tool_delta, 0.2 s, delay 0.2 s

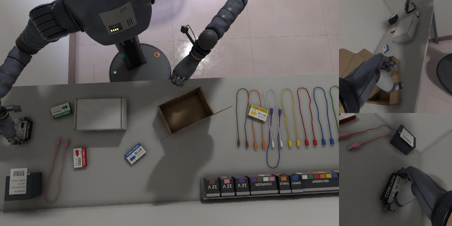R -733 964 47, 1 100 0, -4 0 -100, 96, tips 15 -12 122, 21 109 122, 4 109 123, -12 107 121, -28 101 104. L 53 836 295, -7 99 -7, 71 10 70, 47, tips 15 -16 124, 21 -77 125, 4 -77 125, -13 -78 122, -27 -80 109. Base. Camera 1778, 1 99 14, 100 -1 0

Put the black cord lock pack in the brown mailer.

R500500500500500500482t500507502i500489503m500492502r499493500l500496502 L500500500500500500499t500500500i500500500m500500500r500500500l500500500 B500500500
